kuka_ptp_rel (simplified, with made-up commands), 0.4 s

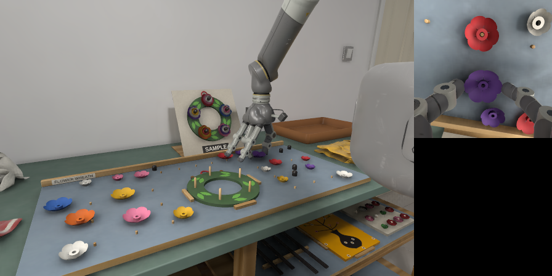R joints 34 62 11 76 -27 50 -122, 641 -302 48, 0 0 -100, 0 100 0, 54, tips 0 -40 176, 30 116 164, 0 38 178, -30 118 163. Torso joints 812. Base. Camera 79 352 327, 77 -58 -27, -60 -80 0

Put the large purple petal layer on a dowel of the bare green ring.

PTP_REL {A1 -4.13, A2 -7.78, A3 -2.00, A4 8.64, A5 3.87, A6 -1.49, A7 14.45}
GRIP(39.3)
SET_index({index_x 0.0, index_y -1.2, index_z 1.0})
SET_ring({ring_x 0.0, ring_y -7.4, ring_z 4.9})
